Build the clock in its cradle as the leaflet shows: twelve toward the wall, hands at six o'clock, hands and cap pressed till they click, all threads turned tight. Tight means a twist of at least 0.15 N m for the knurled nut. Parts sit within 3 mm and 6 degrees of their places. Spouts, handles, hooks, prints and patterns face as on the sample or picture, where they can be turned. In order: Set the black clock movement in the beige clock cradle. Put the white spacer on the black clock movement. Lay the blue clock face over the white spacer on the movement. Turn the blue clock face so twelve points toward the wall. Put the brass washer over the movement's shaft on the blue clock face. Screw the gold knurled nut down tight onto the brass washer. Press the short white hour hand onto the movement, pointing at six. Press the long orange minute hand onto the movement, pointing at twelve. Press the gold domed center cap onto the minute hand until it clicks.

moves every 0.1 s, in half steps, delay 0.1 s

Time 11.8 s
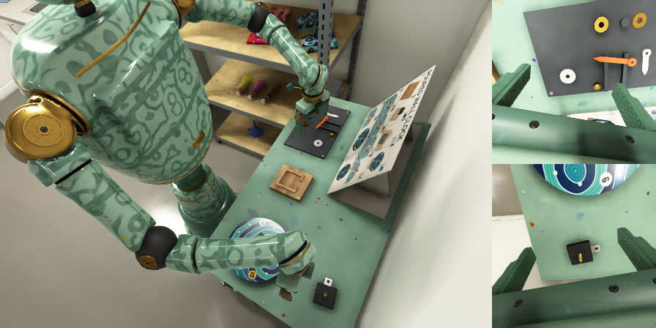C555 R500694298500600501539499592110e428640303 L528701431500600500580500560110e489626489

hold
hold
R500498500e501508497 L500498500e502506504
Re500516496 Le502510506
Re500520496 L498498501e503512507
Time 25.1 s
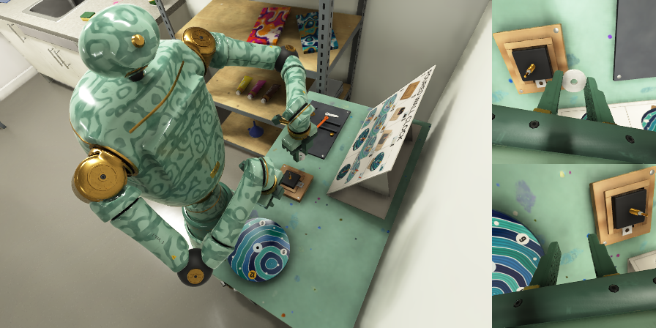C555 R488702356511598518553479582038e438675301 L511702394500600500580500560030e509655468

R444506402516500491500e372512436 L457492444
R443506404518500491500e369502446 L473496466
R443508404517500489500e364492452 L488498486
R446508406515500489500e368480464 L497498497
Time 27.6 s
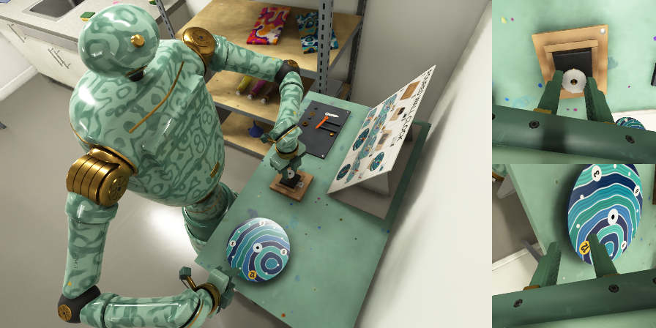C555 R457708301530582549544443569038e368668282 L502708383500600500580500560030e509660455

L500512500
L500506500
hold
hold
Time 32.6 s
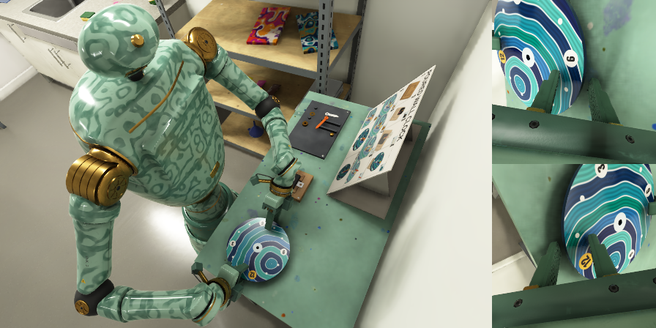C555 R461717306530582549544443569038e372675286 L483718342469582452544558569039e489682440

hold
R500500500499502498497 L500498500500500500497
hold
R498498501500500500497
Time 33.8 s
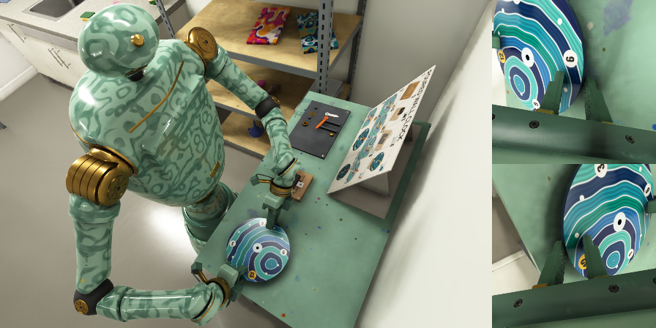C555 R461717306531582548544442569025e372675287 L483718342469582452544558569024e489682440

L500500500500500500497
hold
R500500500501500502500
hold
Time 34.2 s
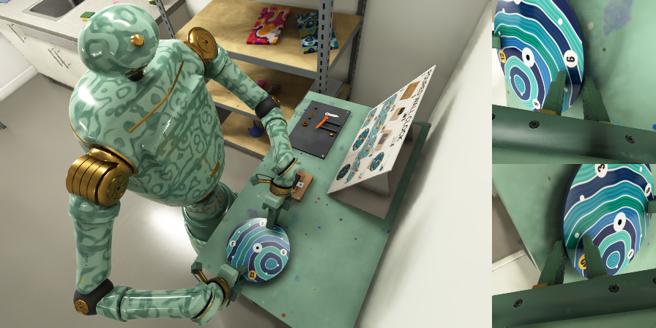C555 R461717306531582548544443569025e372675287 L483718342469582452544558569023e489682440

hold
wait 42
R500494500e501502502 L498494501
R500484500 L498484501
R500470500 L500470500
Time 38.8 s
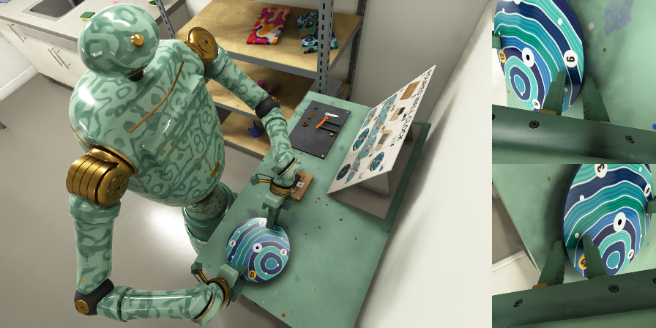C555 R461716306531582549544443569024e372675287 L483717342469582451544558569023e489682440

R502460504 L501460502
R506456515 L506456515
R515456531 L514456529
R525460550e536506492 L525460550e519486542
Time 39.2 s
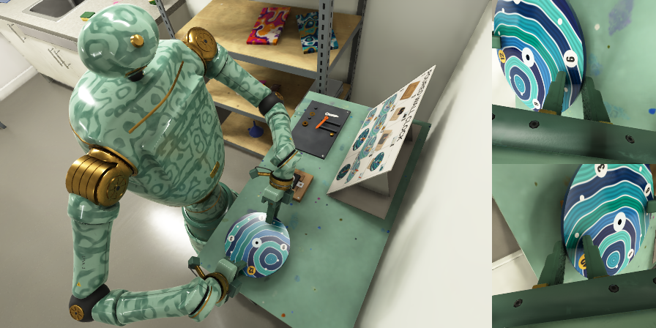C555 R462708308531582548544443569024e373671283 L484708344469582451544558569023e493679441

R534464566e550518501 L532464567
R540472576e561524505 L538470577
R542478580e567526511 L539478579
R540486581e569530521 L540486581
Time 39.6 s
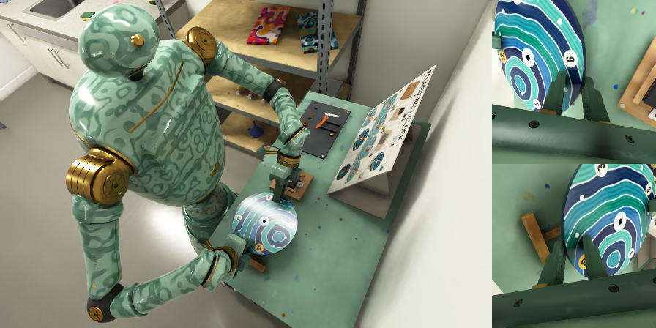C555 R470701323531582548545443569025e383674283 L492701359469582451544558569023e497676453

R541492583e569532532 L540494581
R541498583e572532537 L541498583
R541498585e572530544 L541498583
R541498585500498500500e569526547 L543500582
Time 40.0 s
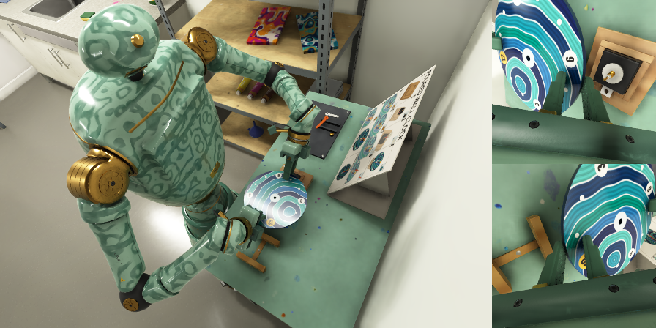C555 R480700341531582548545443569025e398681289 L501700378468582452544558569022e498671470

R541498585e569522552 L543500582
R539500579e563518552 L538500577499498498497
R535500574e556514551 L536500572
R525498555e538508539 L525500550
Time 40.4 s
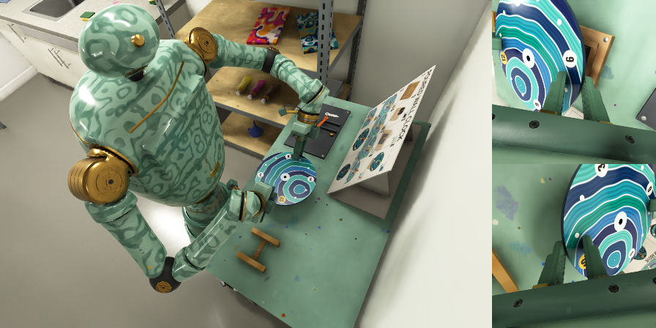C555 R489700359531582548544443569024e414686300 L511700396468581451544558568022e495665484

R516498533 L517500530
R506498515 L507500512
R500500504 L501500502
hold
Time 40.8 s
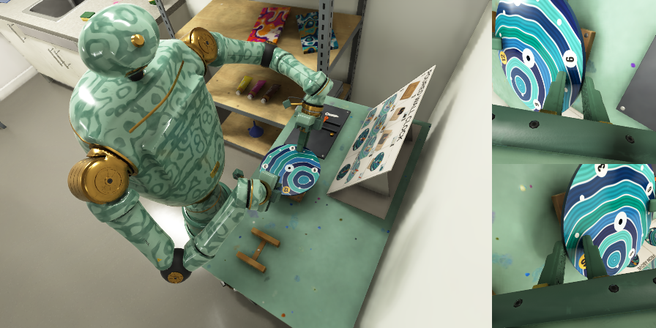C555 R492700365531582548544443569024e420687306 L514700402468581451544558568022e494662490

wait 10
R498502501 L499504498
R498506501 L499508498
R497512499 L498514496
R497518499 L498518496
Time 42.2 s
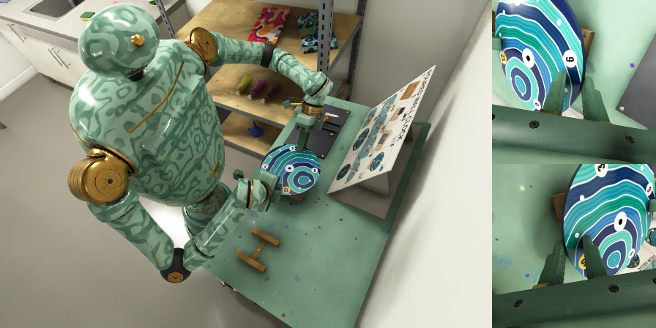C555 R492701365531582548544443569024e419688306 L514701402469581451544558568022e493663490

R497520499 L498520496
R497520499 L498522496
R498522501 L498522496
R498522501 L499522498
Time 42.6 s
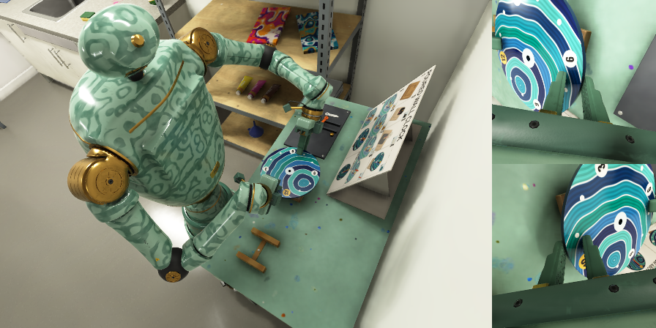C555 R492705365531582548544443569024e417689307 L514705402468581451544558568022e492664489

R498520501 L499520498
R498518501 L497520499
R497514499 L498514496
R497508499 L498510496
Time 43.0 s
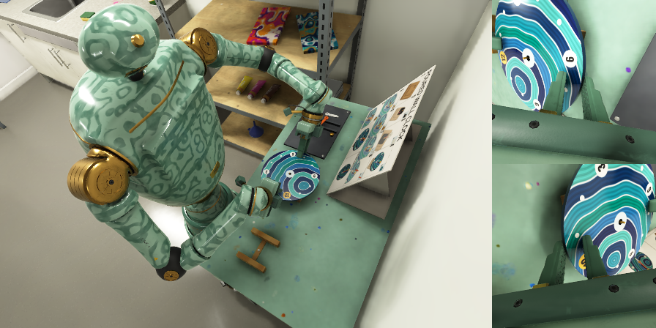C555 R492709365531582548544443569024e415690308 L514710402469581451544558568022e491666489

hold
R498500501
hold
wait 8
R498502501 L499502498
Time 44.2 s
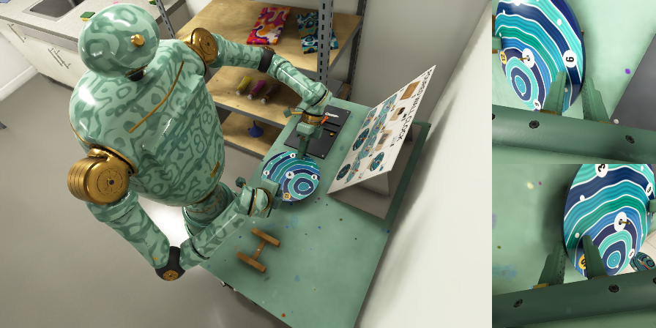C555 R492711365531582548544443569024e414690309 L514711402468581451544558568022e491667489

R498506501 L499506498
R498510501 L498510496
R497512499 L498514496
R498510501 L498512496
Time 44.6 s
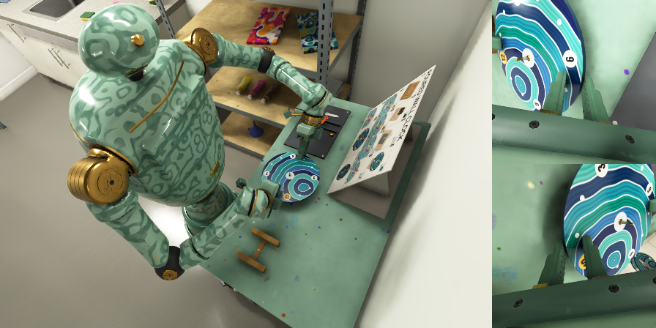C555 R492712365531582548544443569024e413690309 L514713402469581451544558568022e490667488

R498506501 L499508498
R498502501
R498502501500500500515 L499502498502498499516
hold
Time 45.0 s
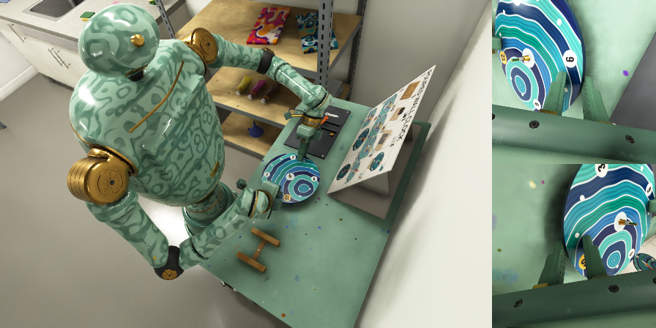C555 R492714365531582548544443569027e413691309 L514714402468581451544558568023e490668488

hold
hold
R498498496 L500498500
R495490493 L502492504
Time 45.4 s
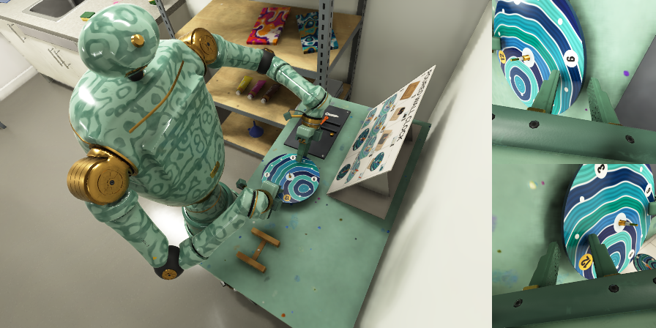C555 R492714365531582548544443569039e413691310 L514714401469582452544557569038e490668488

R494480490e500498494 L505482511
R493464488497500503500 L513472525500504496500
R495454493490500508540 L519466542502510490500
R510452520475498517540 L524478568507522480500
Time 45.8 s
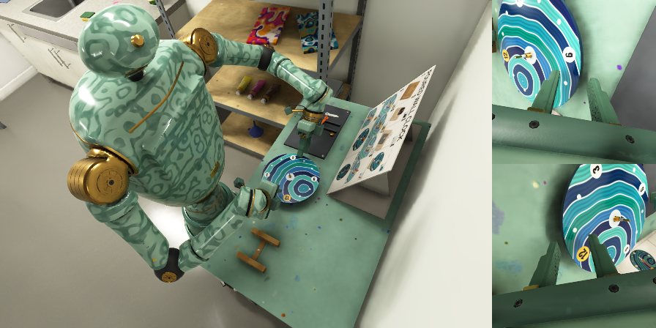C555 R491708363529584546545445570039e414690307 L516709406470583453547556568038e491665490

R529458549461498525536 L527496593510534472497e487468542
R543476569452500531500 L531508611514544466500e482468544
R548494575450500531500 L531514617519552462500e480464545
R541508563458500524500 L533516621523556462500e479462543
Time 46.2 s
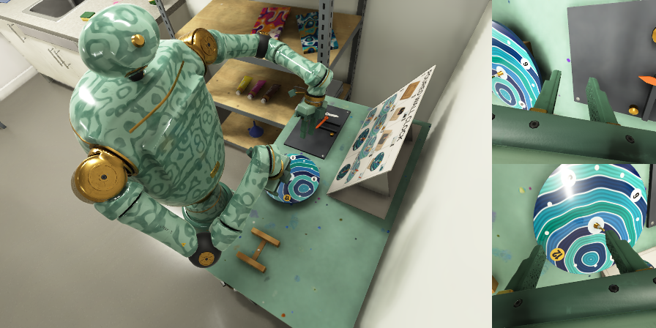C555 R498701375511598518553479582081e442678313 L522709427479592467576536555035e489658499

R526522543472500516500 L532514619525556466500
R512536523487500510500 L529512611525556470500
R501544508 L526512606527552476500
R498540501 L519508579521538483500
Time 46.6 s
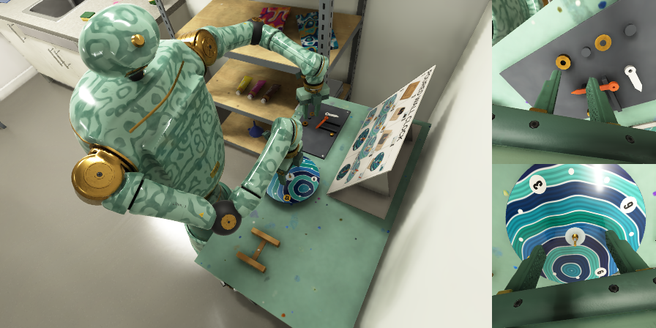C555 R503707383499600499554501584081e457667330 L530712453494599491598508520035e484649509

R497530499 L513504547513524490500
R498520501 L507502523
R498510501 L500500506502502499500
hold
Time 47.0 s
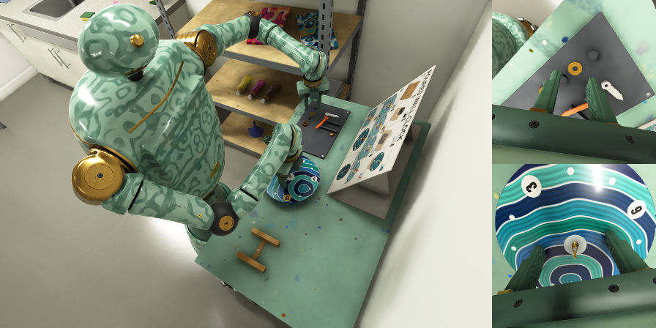C555 R503712383500600500554500584081e455670331 L532713462500600499600500505035e482644512

L502500499
hold
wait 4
L503500501
hold
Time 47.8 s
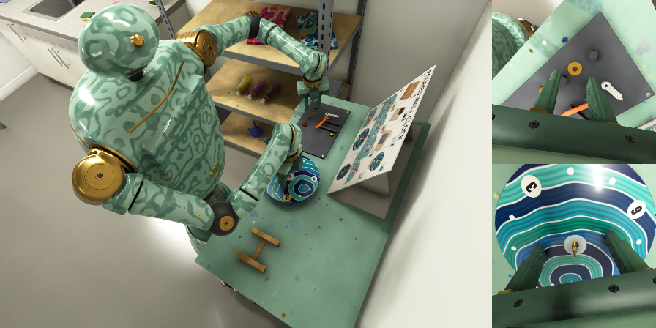C555 R503712383500600500554500584081e455670331 L532713462500600500600500505035e482644512

hold
hold
R498510501501488502500 L500506500
R498510501501472502500e494508507 L500514500
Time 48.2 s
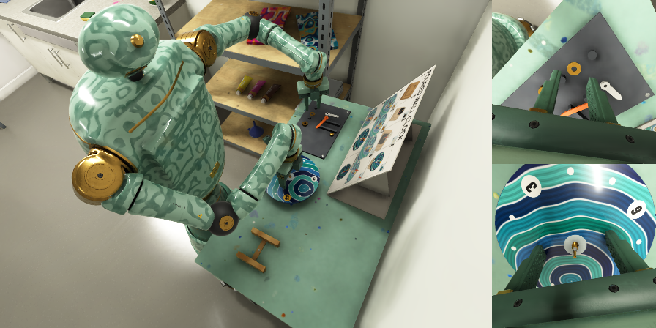C555 R503712383500600500553500585081e455670331 L532713462500600500600500505035e482644512

R498510501501448502500e493508505 L500524500
R498510501500428500500e494504502 L501530502
R500510500501416502500e496504500 L501532502
R498510501503410501500e496504500 L500528500
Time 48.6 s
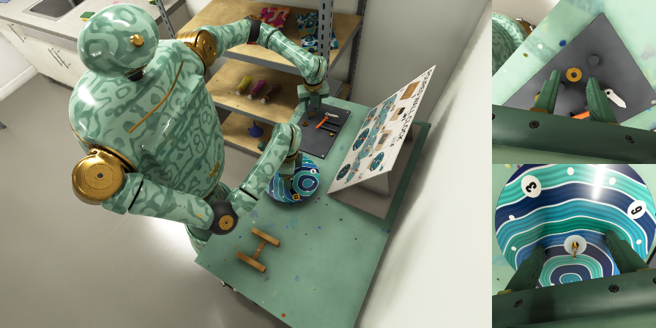C555 R503712383500600499512501599081e455671332 L532719462500600500600500505035e481647511

R498510501503410501500e496506500 L500520500
R498510501501416502500 L501510502
R498510501501438502500 L500504500
R498510501501462502500
